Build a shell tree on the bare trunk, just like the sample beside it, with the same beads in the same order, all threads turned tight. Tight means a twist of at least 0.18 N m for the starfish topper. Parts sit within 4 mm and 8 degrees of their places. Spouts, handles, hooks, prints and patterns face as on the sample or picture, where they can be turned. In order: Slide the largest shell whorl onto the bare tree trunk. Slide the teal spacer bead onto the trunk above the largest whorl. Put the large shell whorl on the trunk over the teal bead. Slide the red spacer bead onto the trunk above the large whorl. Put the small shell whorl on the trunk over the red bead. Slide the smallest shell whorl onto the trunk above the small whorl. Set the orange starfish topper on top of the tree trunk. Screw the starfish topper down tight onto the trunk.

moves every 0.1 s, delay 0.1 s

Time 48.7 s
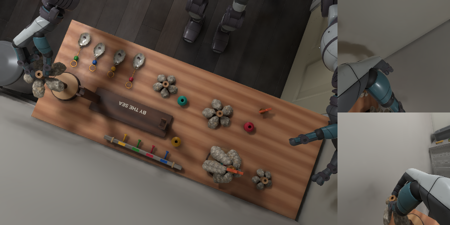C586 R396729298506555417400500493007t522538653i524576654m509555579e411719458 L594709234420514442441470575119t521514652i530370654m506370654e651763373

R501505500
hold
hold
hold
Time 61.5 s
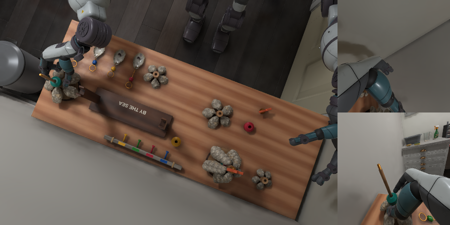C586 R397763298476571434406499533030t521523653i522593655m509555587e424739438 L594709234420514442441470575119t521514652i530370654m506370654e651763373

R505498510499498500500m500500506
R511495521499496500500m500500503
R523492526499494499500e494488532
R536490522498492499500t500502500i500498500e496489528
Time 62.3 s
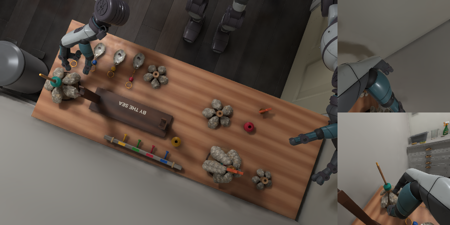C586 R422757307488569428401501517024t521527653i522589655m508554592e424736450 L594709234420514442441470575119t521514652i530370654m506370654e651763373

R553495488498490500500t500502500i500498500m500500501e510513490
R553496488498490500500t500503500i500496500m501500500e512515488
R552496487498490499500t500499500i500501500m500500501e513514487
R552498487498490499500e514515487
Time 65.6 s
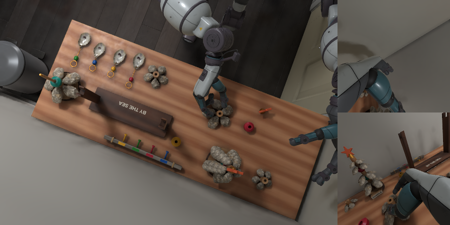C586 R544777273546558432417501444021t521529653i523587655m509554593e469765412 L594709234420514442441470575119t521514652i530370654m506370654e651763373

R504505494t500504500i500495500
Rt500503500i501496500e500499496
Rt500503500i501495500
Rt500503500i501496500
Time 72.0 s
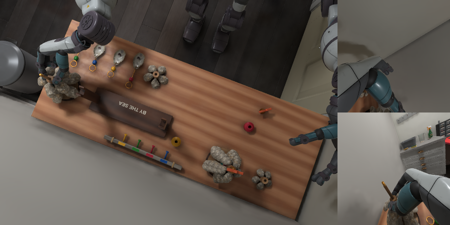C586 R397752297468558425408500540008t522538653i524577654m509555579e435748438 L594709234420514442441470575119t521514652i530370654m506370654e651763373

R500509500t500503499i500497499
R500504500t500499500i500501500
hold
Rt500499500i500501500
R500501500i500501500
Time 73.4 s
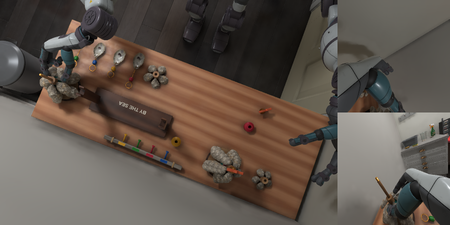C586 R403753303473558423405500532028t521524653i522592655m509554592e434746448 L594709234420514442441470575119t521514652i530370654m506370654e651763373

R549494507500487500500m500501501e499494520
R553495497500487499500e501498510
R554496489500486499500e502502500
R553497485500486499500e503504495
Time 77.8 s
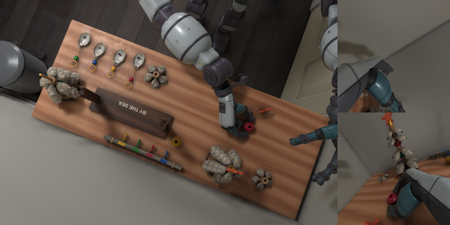C586 R573787258575557466458500409024t521527653i522588655m509555593e470759390 L594709234420514442441470575119t521514652i530370654m506370654e651763373

Rt500503500i500495500
Rt500503500i500495500
Rt500499500i500498500
Rt500503500i500496499
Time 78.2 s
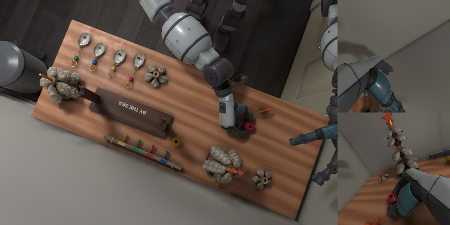C586 R573787258575557466458500409020t521529653i523583655m509555593e470760390 L594709234420514442441470575119t521514652i530370654m506370654e651763373

Rt500508499i501492498m500500496
Rt501512498i502489497
Rm500500496
Rt501512498i501489498m500500496
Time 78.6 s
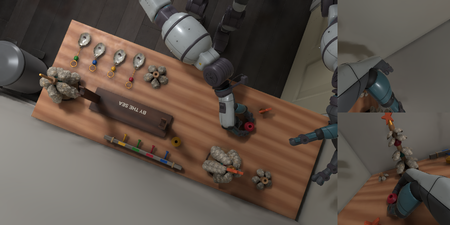C586 R573787258575557466458500409017t521530653i523582654m509555589e470760390 L594709234420514442441470575119t521514652i530370654m506370654e651763373

R498494500500501501500m500500496
R496484501500503501500m500500496
R488474504500506500500i502488497m500500496
R476471508500509500500e494504517
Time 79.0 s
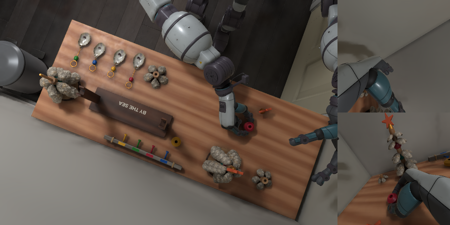C586 R571781259573557463455500411017t521531653i523582655m509555583e470760392 L594709233420514442441470575119t521514652i530370654m506370654e651763373

R463472512500510500500m500500496e488503523
R456474513499511500500e484502526
R452477515500512500500e484501528
R451478515500512500500m500501499e484501527
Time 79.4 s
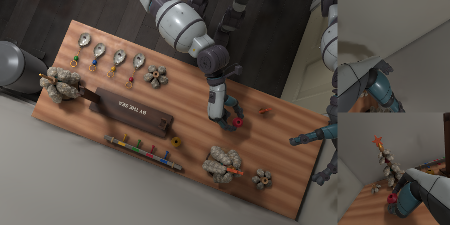C586 R554771263567557452442500419017t521531653i523582655m509555580e464761402 L594709234420514442441470575119t521514652i530370654m506370654e651763373

R450479514500512500500e485500526
R450481514500512500500e485499525
R450479514500512500500e486498524
R450479516500512501500e486497523
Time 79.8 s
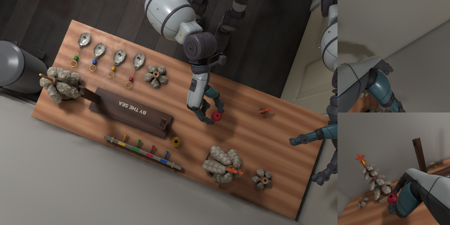C586 R534762269558557442429500430017t521531653i523582655m509556579e458761412 L594709234420514442441470575119t521514652i530370654m506370654e651763373

R450480516500513501500e486496522
R451479516500513500500e486495521
R452478516499512500500e487495520
R452479518500512500500e487495520
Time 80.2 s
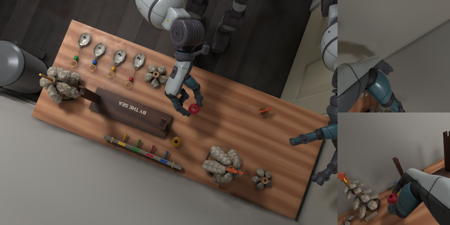C586 R516754274549557434419500441017t521531653i523582655m509556579e453759419 L594709234420514442441470575119t521514652i530370654m506370654e651763373

R453479518500512500500e487495518
R452477518500512501500e487493517
R453478519500512501500e487493516
R453477520500513501500e487492515
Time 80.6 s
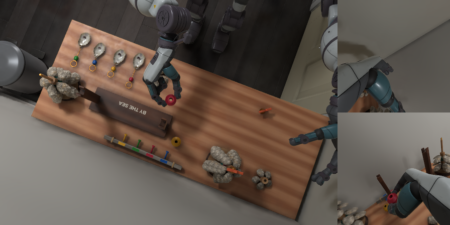C586 R493744282536557426410500457017t521531653i523582655m509556579e446756428 L594709234420514442441470575119t521514652i530370654m506370654e651763373

R454478520500513500500t502511498e487492514
R453476519500512500500e487491513
R453477519500512500500e487491512
R453477519500513501500e487490510
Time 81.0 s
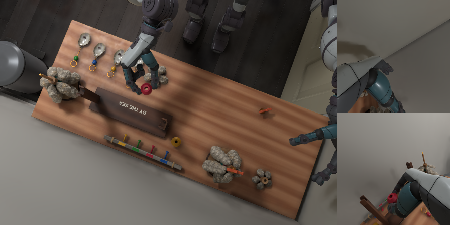C586 R474735290523557421404500472017t521531653i523582655m509556579e440752434 L594709234420514442441470575119t521514652i530370654m506370654e651763373

R453478518500513501500e487490509
R451479516500512501500e487490508
R450482514501512500500e487490507
R448483511500513500500e488489504
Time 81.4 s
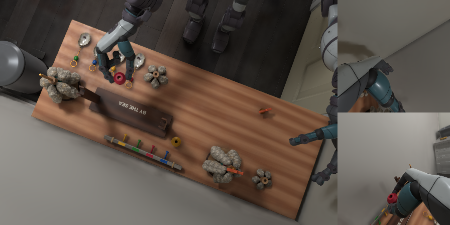C586 R454727296509557418401500489017t521531653i523582655m509556579e434748438 L594709234420514442441470575119t521514652i530370654m506370654e651763373

R447485508500513500500e488489502
R447489506500513501500e489491501
R447491504500512501500e491492498
R446492501500512501500e491493496
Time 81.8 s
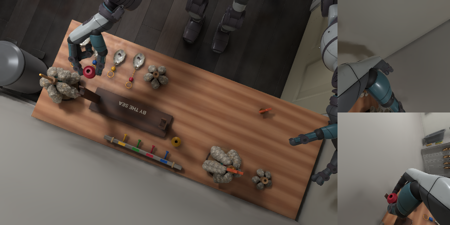C586 R432722299495557418400500506017t521531653i523582655m509556579e430744439 L594709234420514442441470575119t521514652i530370654m506370654e651763373

R445494500501512500500e492494493
R445496499500513500500e493495491
R448498498500512500500e495495491
R452502498500511501500e496496491
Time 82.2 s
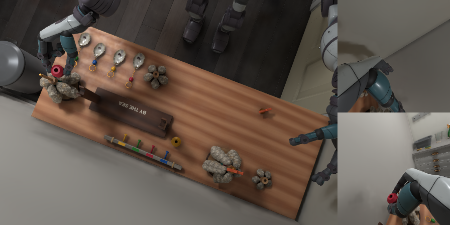C586 R409720298482557420402500522017t521531653i523582655m509556579e426741437 L594709234420514442441470575119t521514652i530370654m506370654e651763373

R462506498500509501500e499499493
R475513499500508501500t503511498i501489497e502503495
R487510499
R496506500500503500500
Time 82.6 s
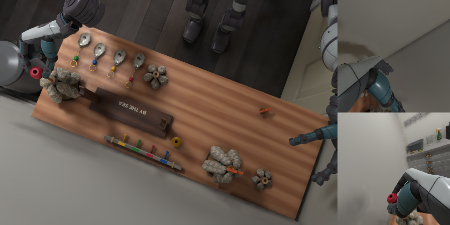C586 R397724297473557422405500532017t522531653i523582655m509556579e426741435 L594709234420514442441470575119t521514652i530370654m506370654e651763373

R499501500500501500500
hold
hold
R501504500
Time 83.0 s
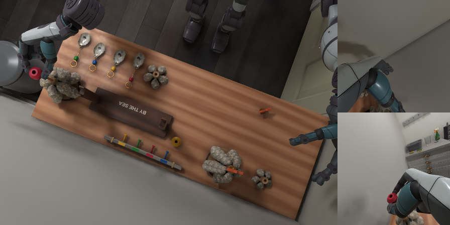C586 R397724297473557423406500533018t522531653i523582655m509556579e427742435 L594709234420514442441470575119t521514652i530370654m506370654e651763373

R502508501
R502510501
R500509500
R500509500
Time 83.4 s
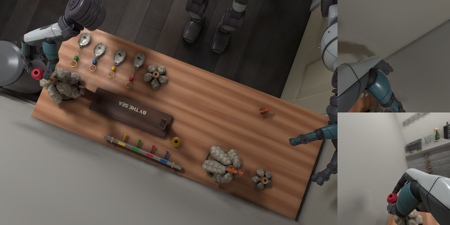C586 R397727298473557422406500533018t522531653i523582655m509556579e428743436 L594709234420514442441470575119t521514652i530370654m506370654e651763373

R500510500
R500513500e502501505
R500517500t501511497e503502506
R500525500e506504508
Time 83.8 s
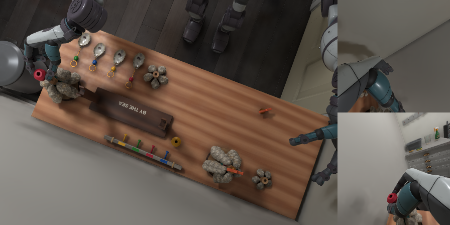C586 R397732298473557423406499533017t522531653i523582655m509556579e429744438 L594709234420514442441470575119t521514652i530370654m506370654e651763373

R500531500e509506509
R500532500e509506509
R500530500e508506508
R501525501
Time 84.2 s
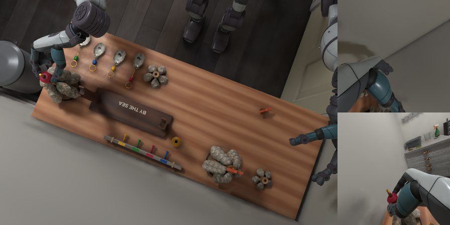C586 R397745298473557423406499533017t522531653i523582655m509556579e433746441 L594709234420514442441470575119t521514652i530370654m506370654e651763373

R500517500t500508499i501491498
R500509500t500503500i500497500
Rt501500500i500501500
Rt501500500
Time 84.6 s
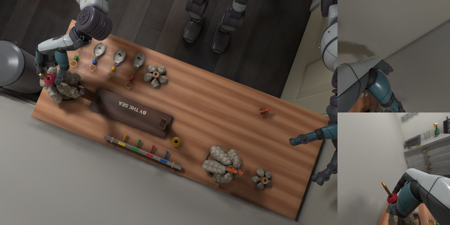C586 R397749298473557422406499533019t522530653i523583655m509556579e434747442 L594709234420514442441470575119t521514652i530370654m506370654e651763373

Rt500499500
R500501500t500499500i500501500
Rt500497500i500503500
Rt500492500i499509500m500499504
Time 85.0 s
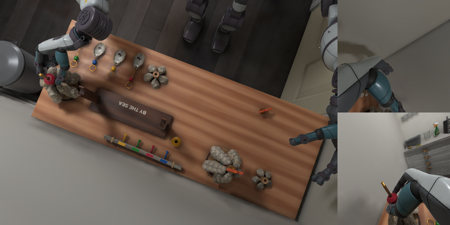C586 R397750298473557423406500533021t522529653i523585655m509556579e434747442 L594709234420514442441470575119t521514652i530370654m506370654e651763373

Rt499492500m500500507
Rt499496500m500500507
Rt499500500m500500507
R500500501m500499506
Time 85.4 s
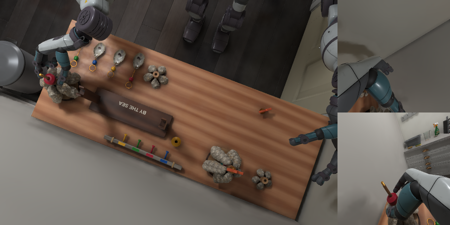C586 R397750298473557423406500533032t522522653i522593655m509555587e434747442 L594709234420514442441470575119t521514652i530370654m506370654e651763373

R504498510500499500500m500499505
R510496522500498500500e496493524
R522495531500497500500e498492533
R533495532501496500500t500501500i500497500e502494534
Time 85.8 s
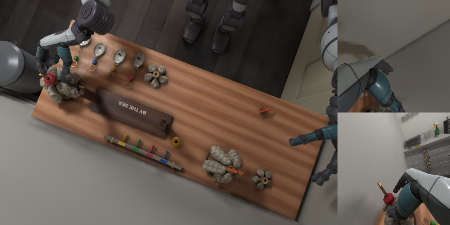C586 R401749305474557422405500531030t521523653i522593655m509554592e433745450 L594709233420514442441470575119t521514652i530370654m506370654e651763373

R545497525501495500500t500504500i500494500e509500526
R552501516501495500500t500505500e513506516
R556505508501495499500e518511508
R557508505501495499500t500501500i501497499e520513504
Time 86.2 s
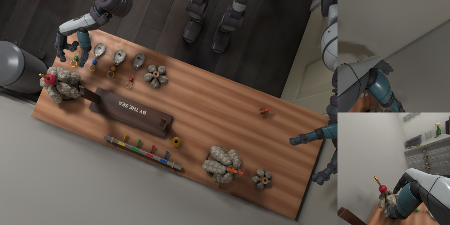C586 R421749313480558421403499524023t522527653i522588655m509554592e438747458 L594709234420514442441470575119t521514652i530370654m506370654e651763373

R556509505500495500500t500504499i501494498m500500499e521513503
R556513506500495500500t500502500i500501500m499500501e522514503
R556513506500495499500i500502500e523514503
R556513505500495499500m500500501e524513503
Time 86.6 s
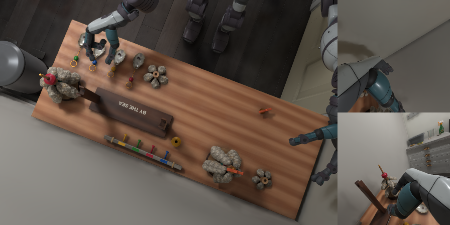C586 R444753316485559420402499518020t522529653i523586654m508554593e447753460 L594709234420514442441470575119t521514652i530370654m506370654e651763373

R555516505501495499500i500501500e525512503
R554518505501495500500e526512504
R553521505501495500500e526512505
R552522505500495499500e526511505
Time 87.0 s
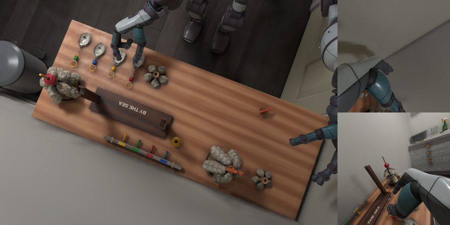C586 R464759318489559420401499513021t522529653i523587654m509554593e455757461 L594709234420514442441470575119t521514652i530370654m506370654e651763373

R548524503500495499500e524509504
R543527500501495499500e522508503
R531527495501496500500e515506499
R518525491500497500500e507504496
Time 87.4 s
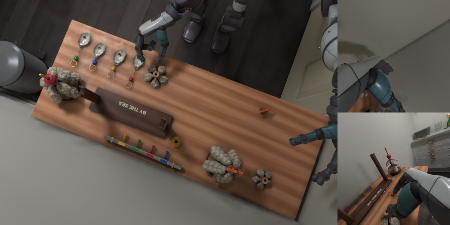C586 R484770319495560420400500506021t522529653i523587654m509554593e467762462 L594709234420514442441470575119t521514652i530370654m506370654e651763373

R507517492500498499500e501502497
Re499500499
hold
hold
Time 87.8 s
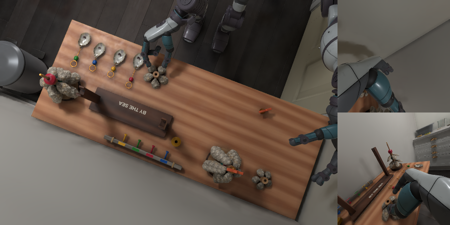C586 R486774317497560420400500504021t522529653i523587654m509554593e468762461 L594709234420514442441470575119t521514652i530370654m506370654e651763373

R500501500
R499502498
R499506492
R499509488
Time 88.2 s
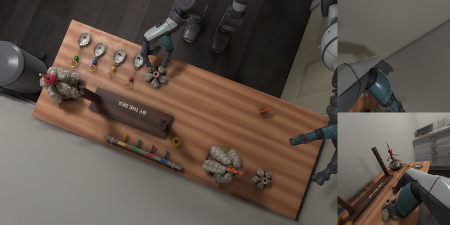C586 R486776315497560420400500504021t522529653i523587654m509554593e468762460 L594709234420514442441470575119t521514652i530370654m506370654e651763373

R499510486500499501500
R499510486t500503500i500499500
R499509487t500505500i500497500
R499508490
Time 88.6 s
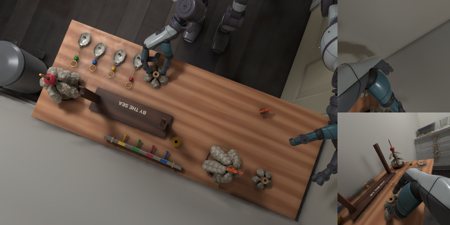C586 R485780310497560420400499503018t522532653i523586654m509554593e469764456 L594709234420514442441470575119t521514652i530370654m506370654e651763373

Rt500504500i500497500
Rt500504500i500497500
Ri500497500
R500500500t499504500i500497500
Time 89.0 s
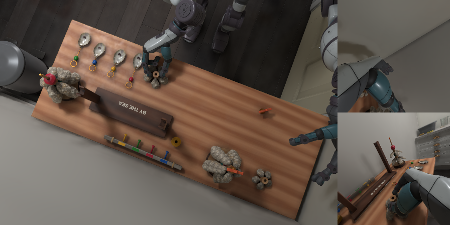C586 R485781309497560420400499503011t522537653i523582654m509554593e470764455 L594709234420514442441470575119t521514652i530370654m506370654e651763373

Rt499504500i500497500
Ri500497500
Rt500504500i500496500
Rt500502499i500498499
Rt501506498i501494498m500500497
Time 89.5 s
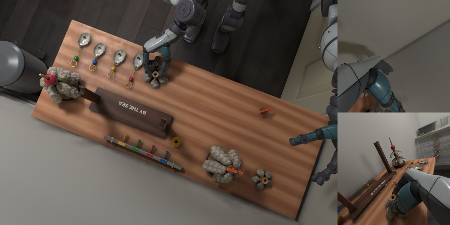C586 R485781308497560420400499503007t521540654i523580655m509554593e470764455 L594709234420514442441470575119t521514652i530370654m506370654e651763373

R499491500t501510497i501490497m500499496e496500497
R498479499t501511497m500499496e496500494
R494465497500501500500m500500496e495500489
R489455494i501491498m500500496e494501484
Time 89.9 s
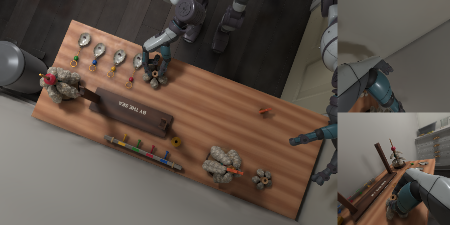C586 R485775308497560420400500503005t521541653i523579654m509553589e468764453 L594709234420514442441470575119t521514652i530370654m506370654e651763373

R484450492500502500500m500500496e492501479
R481448491m500500496e491501475
R479446490500501500500e490500472
R478447490500501500500m500500496e489499469
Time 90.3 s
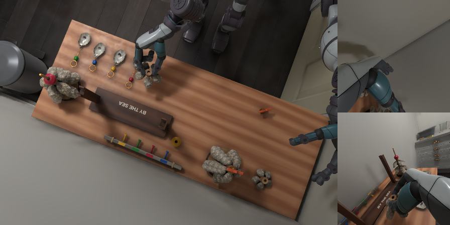C586 R478755305496560420400500505005t521541653i523579654m509554583e465764444 L594709234420514442441470575119t521514652i530370654m506370654e651763373

R478447489500502500500e488498465
R477448489500502500500e487496462
R474450490m500502498e485494463
R471451491500502500500e483492464
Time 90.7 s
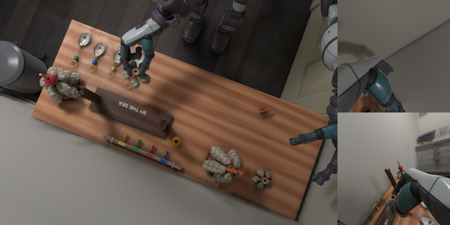C586 R469734301494561421400500507005t521541653i523579654m509554580e459763429 L594709234420514442441470575119t521514652i530370654m506370654e651763373

R465454492e480489468
R461458492e477487473
R454467494500502501500e475486484
R450473496e474485493
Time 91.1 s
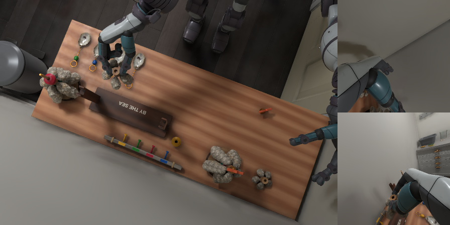C586 R455716297494561421400500508006t521541653i523579654m509556579e451758418 L594709234420514442441470575119t521514652i530370654m506370654e651763373

R446482498499502500500e474485505
R444490500e476487513
R442497501500502500500e479488518
R442503502e482489522
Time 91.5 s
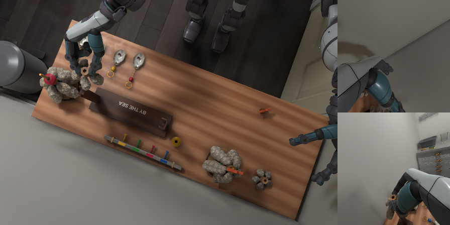C586 R433710296492560421401500510006t521541653i523579654m509556579e441752422 L594709234420514442441470575119t521514652i530370654m506370654e651763373

R443509503500502501500e484490525
R445515504e487492526
R449518504499502500500e491494524
R455520503e494495521
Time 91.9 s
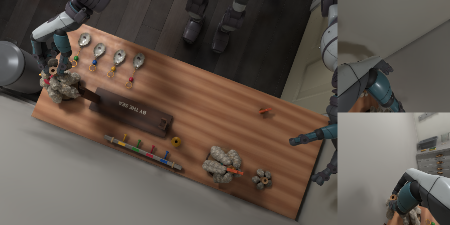C586 R410713297490561421401500512006t521541653i523579654m509556579e435749431 L594709234420514442441470575119t521514652i530370654m506370654e651763373

R467521502
R480521502500501501500
R492516501
hold
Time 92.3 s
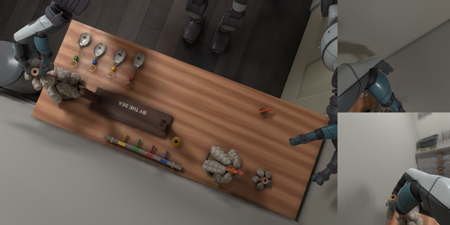C586 R397721297490560421401500513006t521541653i523579654m509556579e435748437 L594709234420514442441470575119t521514652i530370654m506370654e651763373

hold
hold
hold
R500504500
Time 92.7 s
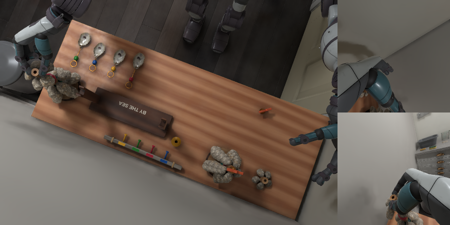C586 R397722297489560421401500514006t521541653i523579654m509556579e435749437 L594709234420514442441470575119t521514652i530370654m506370654e651763373

R500507500
R500509500
R500508500
R500509500
